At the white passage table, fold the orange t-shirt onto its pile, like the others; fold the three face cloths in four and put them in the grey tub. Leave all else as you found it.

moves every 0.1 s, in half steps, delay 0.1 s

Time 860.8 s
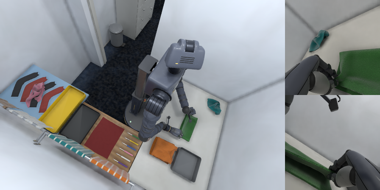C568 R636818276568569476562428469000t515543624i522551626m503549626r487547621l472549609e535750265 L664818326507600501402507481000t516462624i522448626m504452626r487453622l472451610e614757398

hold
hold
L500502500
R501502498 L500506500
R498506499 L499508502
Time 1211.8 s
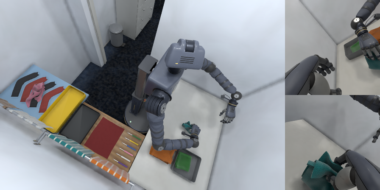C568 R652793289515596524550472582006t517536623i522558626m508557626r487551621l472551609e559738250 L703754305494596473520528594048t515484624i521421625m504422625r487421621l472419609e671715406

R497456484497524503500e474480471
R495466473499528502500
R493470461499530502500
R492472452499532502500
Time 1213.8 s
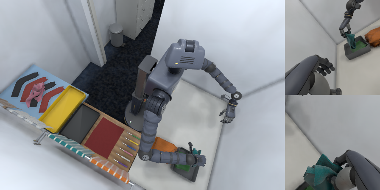C568 R647774225526597497596474489006t513536623i521557626m507558626r487552621l472551609e533727237 L703754305494596473520528594048t515484624i521421625m504422625r487421621l472419609e671715406

R507510441499532497500
R507510452500532496500
R509512463500530496500
R514518473499526497500
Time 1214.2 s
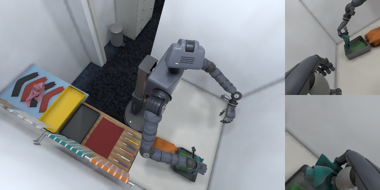C568 R649776211527596490590471467006t513536623i521557626m507558627r487552621l472551609e536732241 L704754305494596473520527594048t515484624i521421625m504422625r487421621l472419609e671715406

R522532480499516497500
R525544484
R519540488
R508530495
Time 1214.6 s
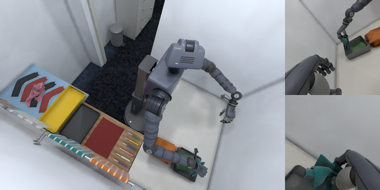C568 R653783206528595487585469457006t512536623i521557626m507558627r487553621l472551609e543737246 L703754305494596473520528594048t515484624i521421625m504422625r487421621l472419609e671715406

R503514499
R497504501
hold
hold
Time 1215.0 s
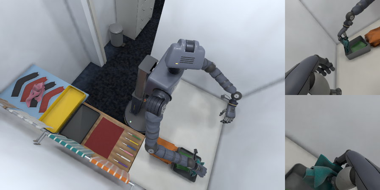C568 R654787205528595487585469457006t512536623i521557626m507558627r487553621l472551609e545738247 L703754305494596473520527594048t515484624i521421625m504422625r487421621l472419609e671715406

hold
hold
R500498500
hold
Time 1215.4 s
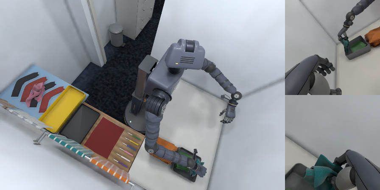C568 R654787205528595486585469457006t512536623i521557626m507558627r487553621l472551609e545738247 L704754305494596473520527594048t515484624i521421625m504422625r487421621l472419609e671715406

hold
hold
hold
hold
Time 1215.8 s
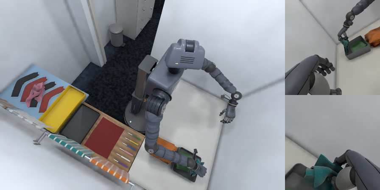C568 R654787205528595486585469457006t512536623i521557626m507558627r487553621l472551609e545738247 L703754305494596473520528594048t515484624i521421625m504422625r487421621l472419609e671715406

R500500500
hold
hold
R500506500
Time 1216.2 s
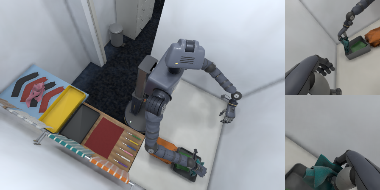C568 R654787205528595486585469457006t512536623i521557626m507558627r487553621l472551609e545738247 L703754305494596473520528594048t515484624i521421625m504422625r487421621l472419609e671715406

R497512501
R497520501
R497526501
R495532502
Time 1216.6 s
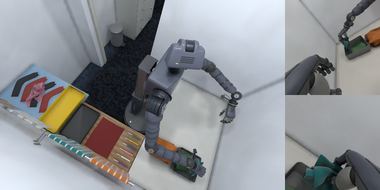C568 R654790205528595486585469457006t512536623i521557626m507558627r487553621l472551609e545739248 L703754305494596473520528594048t515484624i521421625m504422625r487421621l472419609e671715406

R493536502
R493538502
R492536504
R491536507
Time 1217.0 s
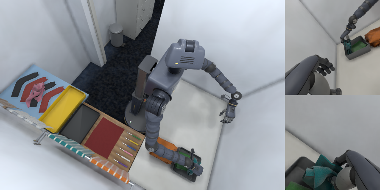C568 R653797205528595486585469457006t512536623i521557626m507558627r487553621l472551609e546740250 L703754305494596473520528594048t515484624i521421625m504422625r487421621l472419609e671715406

R486534508499502502500
R481530510500502504500
R477524511502502505500
R474522512504500506500
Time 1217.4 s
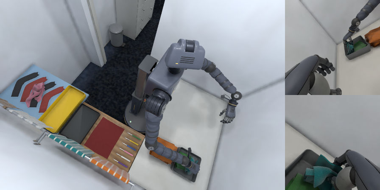C568 R650805207526596486585471456006t512536623i521557626m507558627r487553621l472551609e546742252 L704754305494596473520528594048t515484624i521421625m504422625r487421621l472419609e671715406

R472522513505500508500
R474522514505500510500
R474522512507500511500
R479520511507502511500
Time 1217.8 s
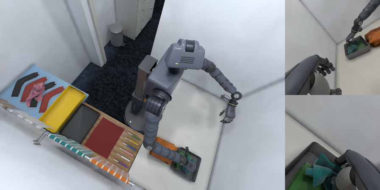C568 R644810210520597490587477456006t512536623i521557626m507558627r487552621l472551609e542742252 L703754305494596473520528594048t515484624i521421625m504422625r487421621l472419609e671715406

R481518510505502510500t509544474
R486514510504500508500
R490510505502500505500
hold
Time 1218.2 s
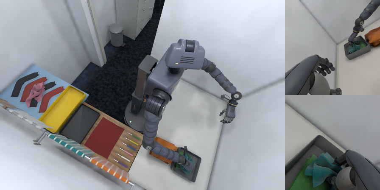C568 R639814213513599493588485455006t512536624i521556626m507558626r487552621l472551609e541742252 L704754305494596473520528594048t515484624i521421625m504422625r487421621l472419609e671715406

hold
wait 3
R497500501t508539479i498478490m498488494r501498499l499503501
R497500503501500503500t504514495i499500499m498505499r500514502l497514503
R495500502503500503500t503480502i500524501m498525500r500527502l498531501
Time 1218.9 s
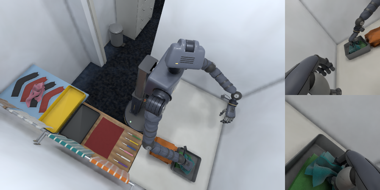C568 R639815213512599494588486455007t512535624i521557626m505558626r487554622l472553610e541742252 L703754305494596473520528594048t515484624i521421625m504422625r487421621l472419609e671715406

R495500502t503468501i500532500m499529499r500529500l501533498
R495498502501500503500t503464500i500530498m499525498r501520499l501521497
R493498502500500504500t501481499i500514498m500512499r500513498l502512497
R495498502501500503500t500495499i500503499m500503499r500508499
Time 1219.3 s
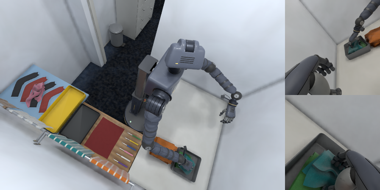C568 R637814214510599495588489455071t516504625i521591626m504590625r488585622l471588610e540742252 L703754305494596473520528594048t515484624i521421625m504422625r487421621l472419609e671715406

R494498504501500503500r500504499
R494498504501500503500m500499500
R494498504501500503500
R494496504i500499500
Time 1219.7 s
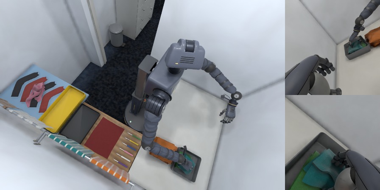C568 R636814214508600496589491455073t515503624i521591625m504590625r488591621l472592608e539742251 L703754305494596473520528594048t515484624i521421625m504422625r487421621l472419609e671715406

R495496502501500503500
R495498502503500503500
R495498502
R493496502501500503500
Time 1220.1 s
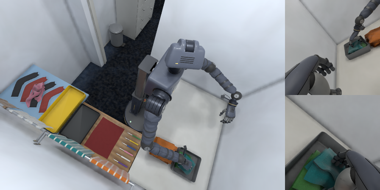C568 R635814215506600497589493455072t515503624i521590625m504590625r488591621l472592608e538741251 L703754305494596473520528594048t515484624i521421625m504422625r487421621l472419609e671715406

R492496504
R494494504501500503500
R495494502
R497494501501500503500
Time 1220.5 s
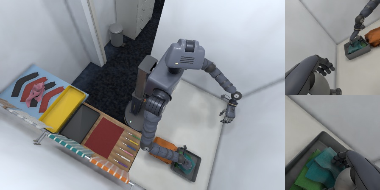C568 R633813216504600498589495455072t515503624i521590625m504590625r488591621l472592608e537741251 L703754305494596473520528594048t515484624i521421625m504422625r487421621l472419609e671715406

R497496503
R497496503
R497496501
R497494501
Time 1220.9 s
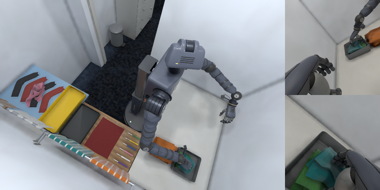C568 R633812216504600498589496455072t515503624i521590625m504590625r488591621l472592608e536740250 L704754305494596473520528594048t515484624i521421625m504422625r487421621l472419609e671715406

R497492501
R497490501
R497488501
R497484501
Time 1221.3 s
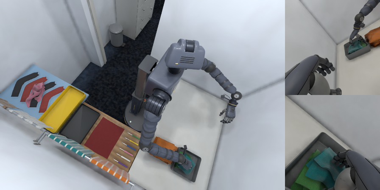C568 R632810216504600498589496455072t515503624i521590625m504590625r488591621l472592608e535740250 L703754305494596473520528594048t515484624i521421625m504422625r487421621l472419609e671715406

R497478501
R497472501
R500466500
R501464498e494484483
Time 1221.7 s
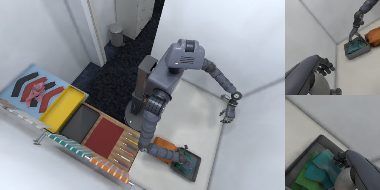C568 R632804217504600498589496455072t515503624i521590625m504590625r488591621l472592608e533739249 L703754305494596473520528594048t515484624i521421625m504422625r487421621l472419609e671715406

R500466500
R500478500
hold
hold
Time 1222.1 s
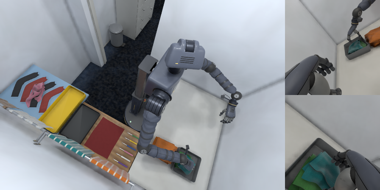C568 R632799216504600498589496455072t515503624i521590625m504590625r488591621l472592608e531736246 L703754305494596473520528594048t515484624i521421625m504422625r487421621l472419609e671715406

hold
R500496500500502500500 L492496499498504499500
R500488500500504500500 L482492498499510497500
R497480501500506500500 L471488498497516497500
R496474499499508497500 L461482496497522497500
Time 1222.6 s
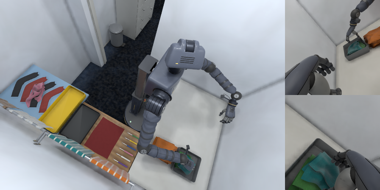C568 R632797216503600498588496453072t515503624i521590625m504590625r488591621l472592608e531736246 L702753305494596473523528593048t515484624i521421625m504422625r487421621l472419609e671715406

R494470498499510497500 L450480497495526496500
R494466498499510497500 L443478494495530496500
R491466497499512497500 L440478495495532496500
R489466496498512499500 L438476494494532493500
